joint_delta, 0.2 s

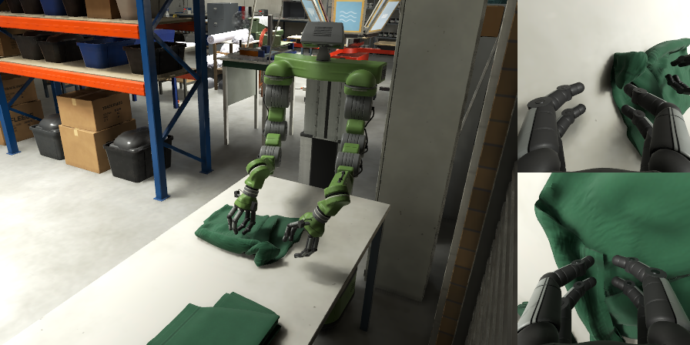R joints -20 10 42 56 129 110 4, 631 -71 811, 36 -15 -92, -85 35 -39, 25, tips 18 -21 147, 18 20 147, -18 20 147, -18 -20 147. L joints 13 27 44 28 69 -113 97, 672 198 848, 20 -49 -85, -39 -83 39, 57, tips 18 36 146, 18 -36 146, -18 -36 146, -18 36 146. Torso joints 639. Base. Camera 1835 730 1702, -79 -46 -41, -51 86 1

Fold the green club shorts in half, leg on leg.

R498502494498503493507498t500500500i500500500m500499500r500500500 L497442538555491490445499t500500500i500500500m500500500r500500500 B500500500
